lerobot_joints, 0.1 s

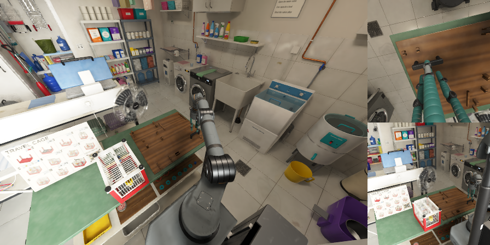R joints 70 -37 75 30 -26 89 90, 545 -437 98, 0 0 -100, -49 87 0, 42. Torso joints 845. Base. Camera 6 117 847, 59 -47 -66, -62 -78 0
{"j1.pos": 70.5, "j2.pos": -36.7, "j3.pos": 75.4, "j4.pos": 29.9, "j5.pos": -26.1, "j6.pos": 89.2, "j7.pos": 90.4, "grip.pos": 32, "t1.pos": 845.3, "forward.pos": 0.0, "left.pos": 0.0, "turn_left.pos": 0.0}

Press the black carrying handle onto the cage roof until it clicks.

{"j1.pos": 70.8, "j2.pos": -37.0, "j3.pos": 77.7, "j4.pos": 29.5, "j5.pos": -25.2, "j6.pos": 86.8, "j7.pos": 91.3, "grip.pos": 32, "t1.pos": 845.2, "forward.pos": 0.0, "left.pos": 0.0, "turn_left.pos": 0.0}
